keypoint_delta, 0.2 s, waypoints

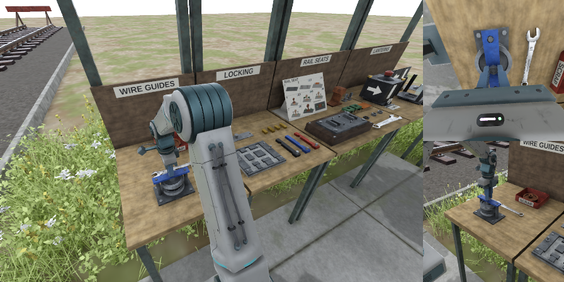R -176 578 553, 0 100 1, -44 -1 90, 18. Base. Camera 1504, 0 60 80, 100 0 0

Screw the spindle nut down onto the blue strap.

R501498499482500517514500489 B500500500
